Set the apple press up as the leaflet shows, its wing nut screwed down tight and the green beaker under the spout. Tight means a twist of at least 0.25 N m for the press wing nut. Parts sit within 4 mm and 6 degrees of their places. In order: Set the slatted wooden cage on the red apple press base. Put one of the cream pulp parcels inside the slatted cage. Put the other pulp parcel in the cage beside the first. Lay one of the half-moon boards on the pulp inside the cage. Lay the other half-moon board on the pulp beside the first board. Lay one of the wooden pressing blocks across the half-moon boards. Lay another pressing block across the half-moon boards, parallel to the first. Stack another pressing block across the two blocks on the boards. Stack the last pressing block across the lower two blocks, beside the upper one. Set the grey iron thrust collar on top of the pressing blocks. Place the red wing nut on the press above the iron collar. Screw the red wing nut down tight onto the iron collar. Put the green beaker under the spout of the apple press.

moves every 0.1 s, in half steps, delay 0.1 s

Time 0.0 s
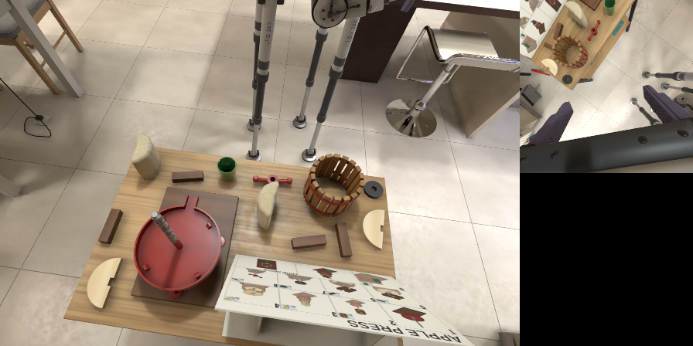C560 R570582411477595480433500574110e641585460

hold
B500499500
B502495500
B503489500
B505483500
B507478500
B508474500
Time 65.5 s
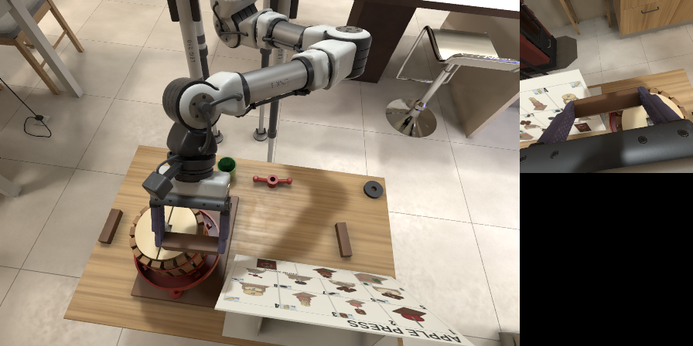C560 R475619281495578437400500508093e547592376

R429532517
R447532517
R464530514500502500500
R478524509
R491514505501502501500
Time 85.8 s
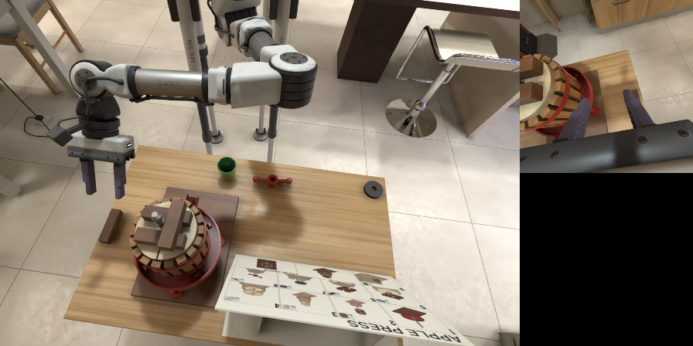C560 R423640313493577437401500511052e519595358

R441580519
R448582518
R458584514
R469582510
R480572508
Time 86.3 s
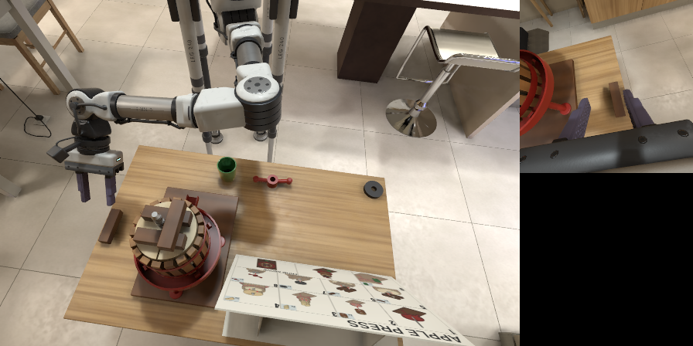C560 R409662318493577437401500511052e504605351

R487560507
R494546503
R497534500
R497516500
hold
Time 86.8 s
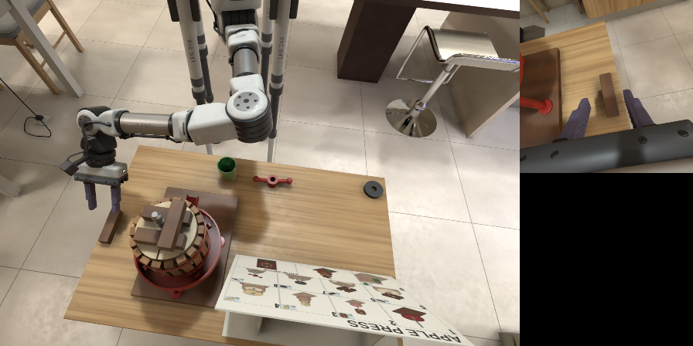C560 R406675319493577437401500511052e499613350

R500500500
hold
R501504499501500499500
R501524499503500500500
R500546497
R500556497501498501500e490524498
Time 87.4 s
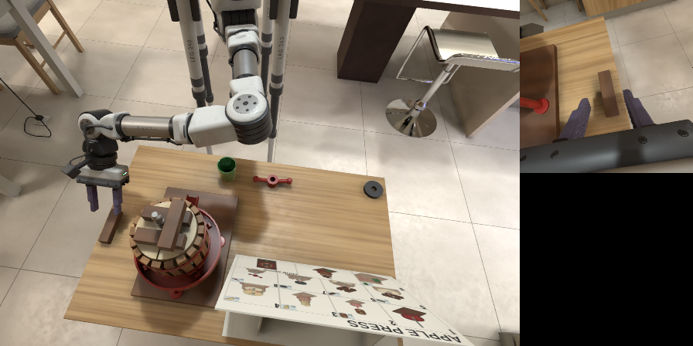C560 R406679318493578438401500511052e499615350

R500556500
R500544500
R500530500
R500516500
hold
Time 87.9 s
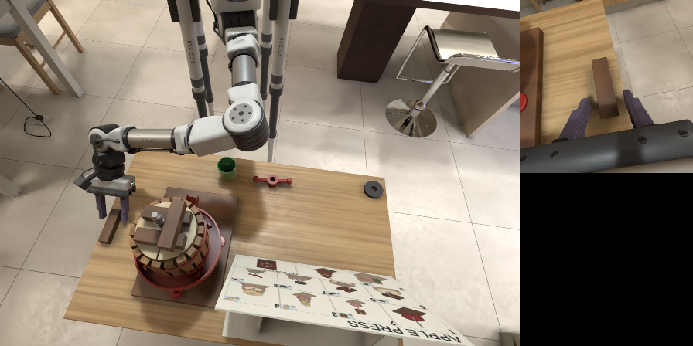C560 R406691318494578438401500510052e498621350

R500500500
R500500500500500500460
R500500500500500500460
R500500500500500500460
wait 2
R500500500500500500464
hold
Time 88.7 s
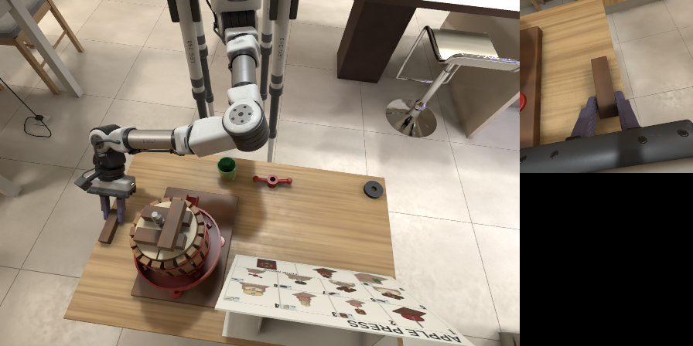C560 R406691318494578438401500510026e498621350

hold
R500496500
R500478500
R501454499
R506428497
R513410496
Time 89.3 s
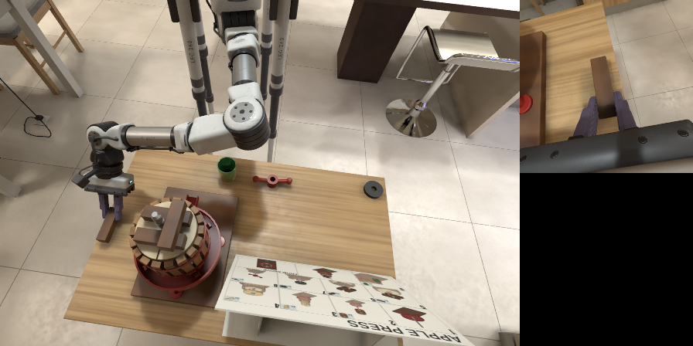C560 R406686318493578438401500510025e498619350

R521402494
R530402488
R537404484499500499500
R546408482
R555412479
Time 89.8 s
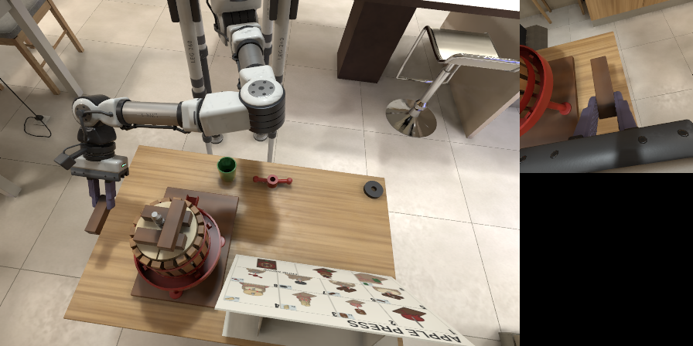C560 R413661316493578438401500510025e507606352

R559416478
R560420477
R565422475
R570426473
R572430471
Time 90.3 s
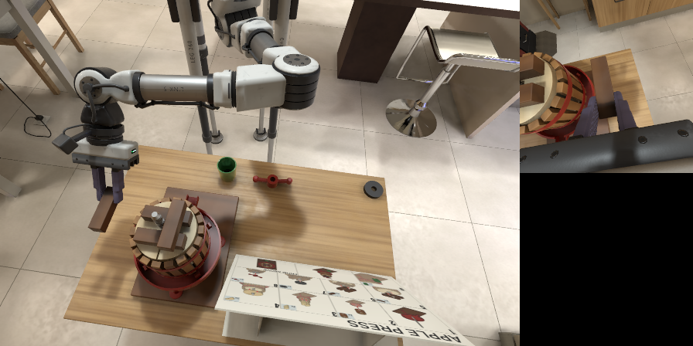C560 R429638310493578438401500510025e522595359

R572440471
R570448473499502499500
R562462475
R552476479
R537494484
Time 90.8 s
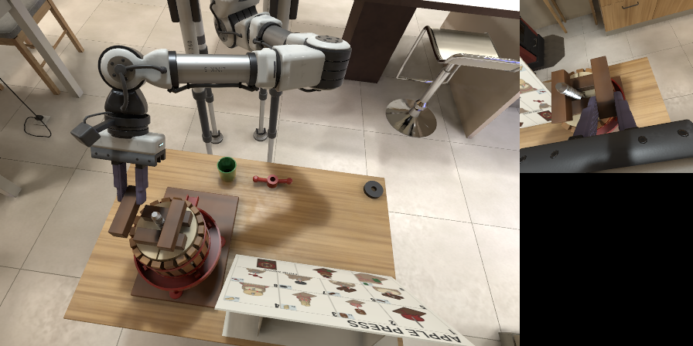C560 R448623303493578438401500512025e536592368

R526504490
R512506495
hold
hold
hold
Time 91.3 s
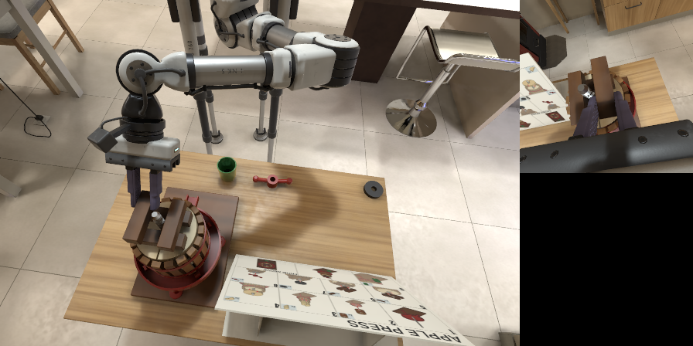C560 R454622300493578438401500512025e540593370

R506510500500498500500
R510518502
R508522500
R504522502
R501518501
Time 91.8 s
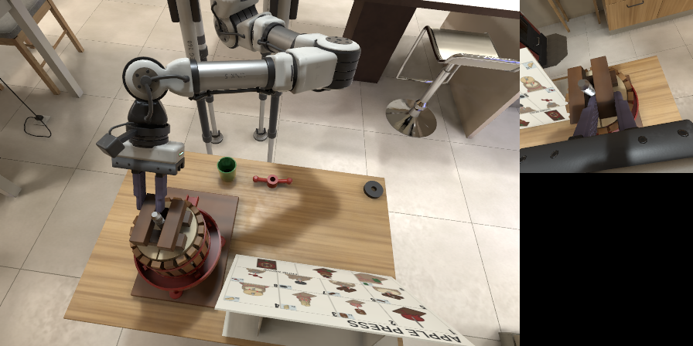C560 R455626300493578438401500511025e541594371

R500510500
R500506500
R500504500500498500510
R500502500500498500508
hold
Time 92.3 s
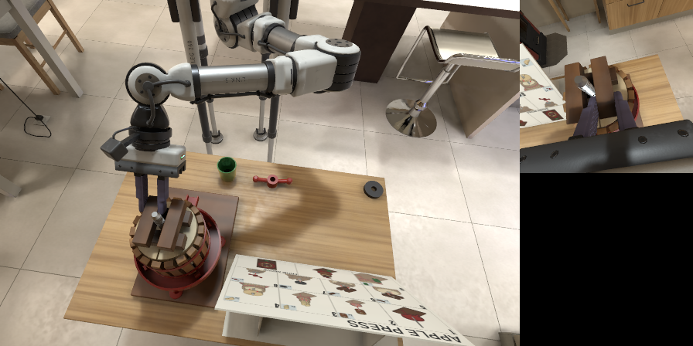C560 R455628300494578438400500510025e542595371

hold
hold
hold
R500496500
R500476500
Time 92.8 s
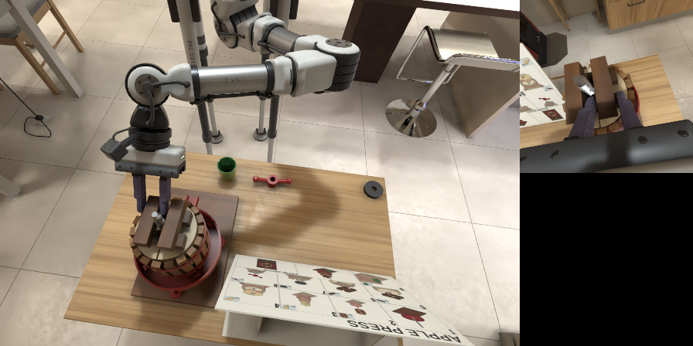C560 R455628300494578438400500510033e542595371

R506452503
R528440509500498500500
R557444518500494500540
R584472526500492500540
R598504532500490500540
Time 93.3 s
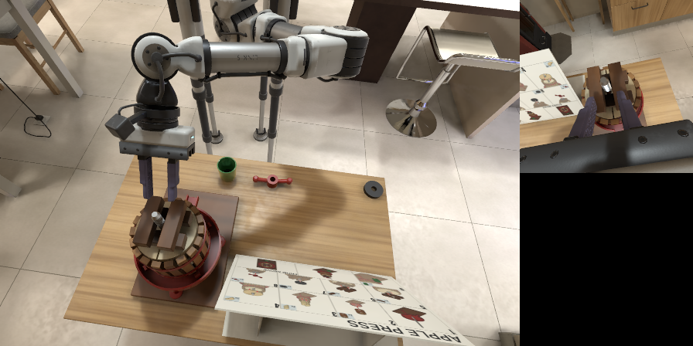C560 R464616303495578437400500507033e545591375

R605524533500488500540
R605530533500486500536
R602534533500484500500
R601538532500484500500
R601540532500484500500
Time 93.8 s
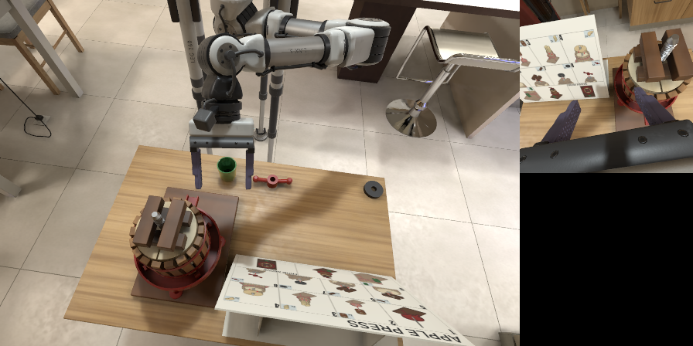C560 R492623312503578437400499495084e563597394

R601540532501484499500
R601542532501482499500
R601542532500482500500
R599544533500482500500
R599544533500482500500
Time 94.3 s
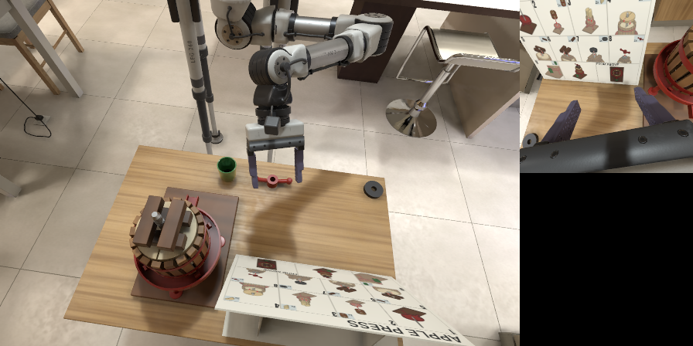C560 R519634321513577438402499479084e574607416

R598544532499482499500
R598546532500482497500
R598546532500482500500
R598546532500482500500
R598546532500482500500
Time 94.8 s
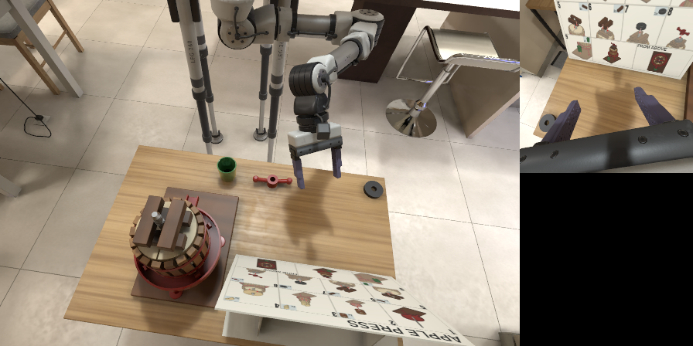C560 R546647330523577441407500463084e578617439

R598546532500482500500
R598548532500482500500e491526563
R596548533499484499500
R596550533499486499500
R595550532501486499500
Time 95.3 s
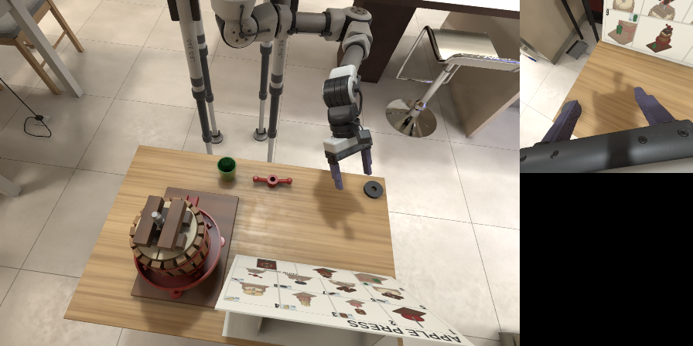C560 R572660339532577445414500449084e576626457

R591548530501488499500
R584546528500490500500
R571540524500492500500
R557534520500494500500
R541526514499494499500
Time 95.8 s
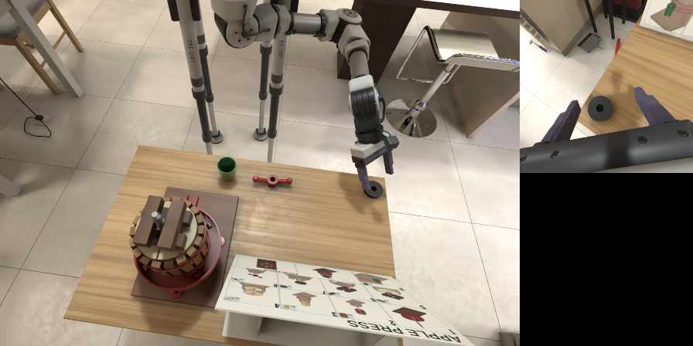C560 R594672346537577448419500441084e572633466

R527520508
R514510503
hold
hold
hold
R499524501
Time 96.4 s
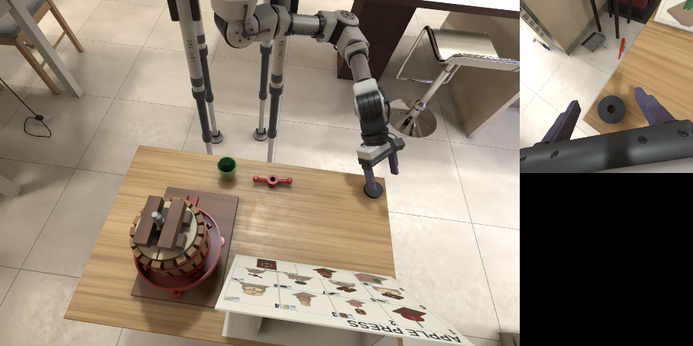C560 R599676348539577449420500440084e571635468

R498548504
R498560504e493524504
R499556501e493524501
R499544501
R500532500
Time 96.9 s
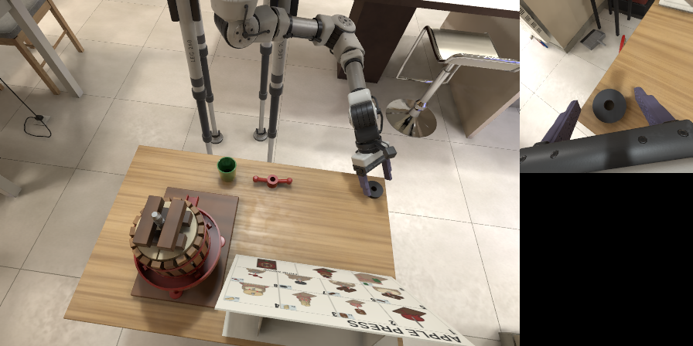C560 R599687349539577449420500440084e570641469

R500516500
hold
hold
R500500500500500500460
R500502500500500500460
R500502500500500500460
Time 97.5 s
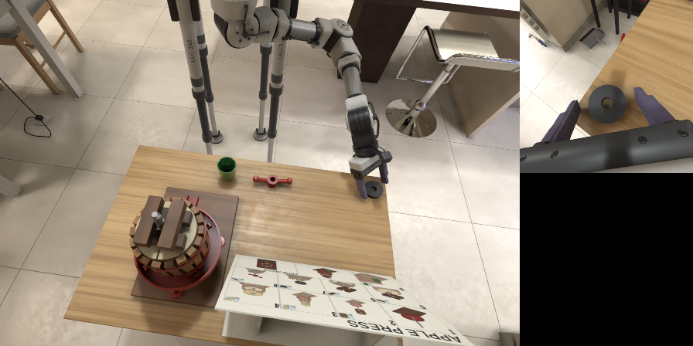C560 R599691349539577449420500440084e569643469

R500500500
R500498500500500500460
R500498500500500500460
R500500500500500500490
R500500500500500500490
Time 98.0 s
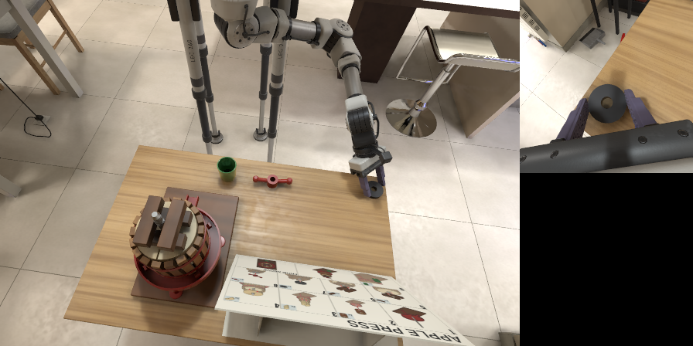C560 R599692349539577449420500440056e569643469

R500496500500500500490
R496478498
R489456497
R469440488500504500500
R447430478500508500500
R430430472500508500500
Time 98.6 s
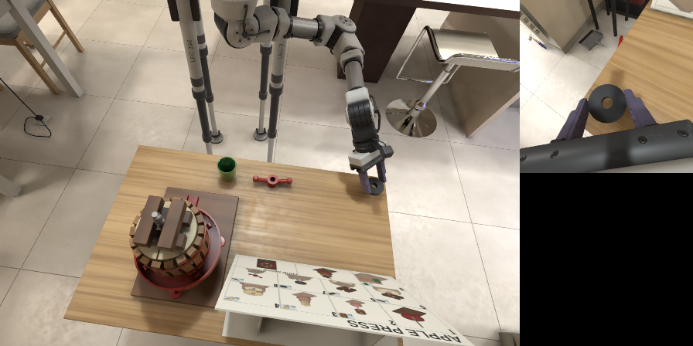C560 R594682347538577448419500441056e570640468

R423434470500510500500
R419438466500512500500
R416440466500512500500e518462458
R416442466500512500500
R416442466500514500500
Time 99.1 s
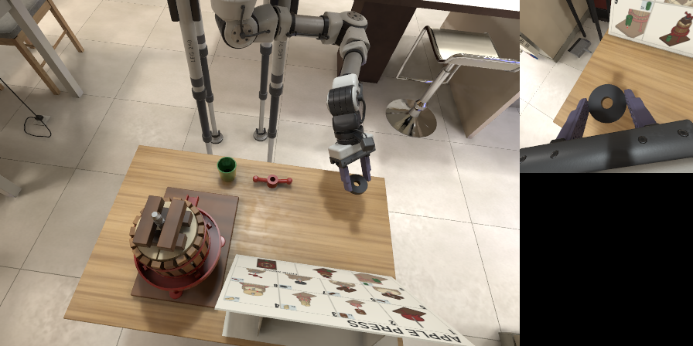C560 R573664338533577445414500449056e575631459

R413442466500516500500
R413444466500516500500
R413446466500516500500
R415446464499516501500
R413446466499516501500
